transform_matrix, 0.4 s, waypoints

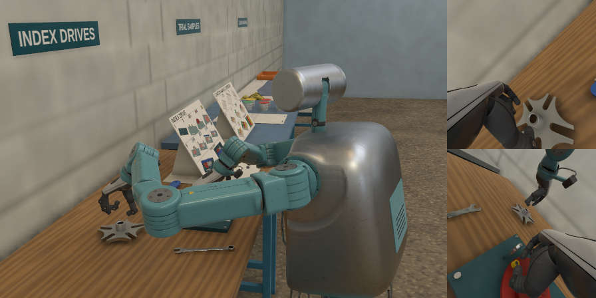R 441 80 41, -1 2 -100, 85 53 1, 9, tips 18 29 107, 18 62 108, 6 45 63. L 621 278 68, -1 0 -100, -96 -28 1, 33, tips 16 -13 111, 16 -80 112, 6 -43 75. Base. Camera -273 1158 632, 49 -82 -29, -86 -50 -2
right matrix: -0.532 0.847 -0.007 0.441 0.847 0.532 0.024 0.080 0.024 0.007 -1.000 0.041; gripper: 0.009; thumb: 0.018 0.029 0.107; index: 0.018 0.062 0.108; middle: 0.006 0.045 0.063
left matrix: 0.283 -0.959 -0.005 0.621 -0.959 -0.283 -0.004 0.278 0.002 0.006 -1.000 0.068; gripper: 0.033; thumb: 0.016 -0.013 0.111; index: 0.016 -0.080 0.112; middle: 0.006 -0.043 0.075
base: 0.000 0.000 0.000

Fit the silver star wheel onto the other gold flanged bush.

right matrix: -0.531 0.847 -0.007 0.457 0.847 0.531 0.023 0.011 0.023 0.006 -1.000 0.096; gripper: 0.012; thumb: 0.018 0.027 0.107; index: 0.017 0.066 0.108; middle: 0.006 0.043 0.073
left matrix: 0.284 -0.959 -0.003 0.622 -0.959 -0.284 -0.004 0.277 0.003 0.003 -1.000 0.064; gripper: 0.025; thumb: 0.015 -0.018 0.108; index: 0.016 -0.076 0.109; middle: 0.006 -0.043 0.073
